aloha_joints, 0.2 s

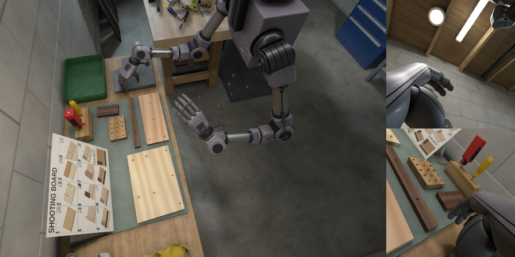R joints 23 2 79 24 -68 -33, 602 -223 96, 4 5 -100, 86 51 6, 79, tips 15 0 125, 25 94 126, 5 95 125, -15 95 122, -38 93 107. L joints -20 24 113 -17 54 76, 373 213 412, 45 -89 8, -21 -19 -96, 79, tips 15 0 124, 25 -94 126, 5 -95 125, -15 -94 122, -37 -90 109. Torso joints 779. Base. Camera 486 715 1109, -15 -47 -87, -97 25 2
[-0.345, 0.415, 1.969, -0.298, 0.939, 1.331, 0.83, 0.015, 0.000, 0.124, 0.025, -0.094, 0.126, 0.005, -0.095, 0.125, -0.015, -0.094, 0.122, -0.037, -0.090, 0.109, 0.393, 0.041, 1.379, 0.426, -1.180, -0.573, 0.83, 0.015, 0.000, 0.125, 0.025, 0.094, 0.126, 0.005, 0.095, 0.125, -0.015, 0.095, 0.122, -0.038, 0.093, 0.107, 0.779, 0.000, 0.000, 0.000]

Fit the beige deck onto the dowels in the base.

[-0.273, 0.444, 1.854, -0.453, 1.005, 1.404, 0.83, 0.015, 0.001, 0.124, 0.025, -0.094, 0.126, 0.005, -0.095, 0.125, -0.015, -0.094, 0.122, -0.038, -0.094, 0.107, 0.386, 0.057, 1.397, 0.519, -1.227, -0.680, 0.83, 0.015, -0.001, 0.125, 0.025, 0.094, 0.126, 0.005, 0.095, 0.125, -0.015, 0.094, 0.122, -0.038, 0.093, 0.107, 0.779, 0.000, 0.000, 0.000]
